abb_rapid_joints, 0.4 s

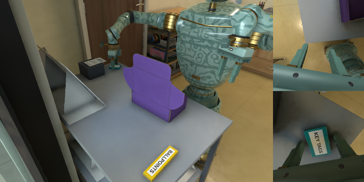R joints 119 84 -113 112 117 -97 115, 443 -445 15, 1 0 -100, -85 -53 -1, 71. L joints 128 55 -90 119 143 -118 78, 472 234 197, 14 -1 -99, -44 -90 -5, 50. Torso joints 190. Base. Camera 1159 381 534, -62 -55 -55, -66 75 0
T_ROB_R: MoveAbsJ [119.5,84.3,-113.1,111.8,116.6,-96.5,114.6], vmax, fine, tool0;
T_ROB_R: g_MoveTo 70.5;
T_ROB_L: MoveAbsJ [128.5,55.3,-90.2,119.3,143.5,-118.1,78.1], vmax, fine, tool0;
T_ROB_L: g_MoveTo 49.9;
Set_torso [190.2];
Set_base [0.0,0.0,0.0];

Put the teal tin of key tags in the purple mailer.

T_ROB_R: MoveAbsJ [119.5,84.2,-113.0,111.7,116.8,-96.7,114.7], vmax, fine, tool0;
T_ROB_R: g_MoveTo 64.5;
Set_base [0.0,0.1,0.0];
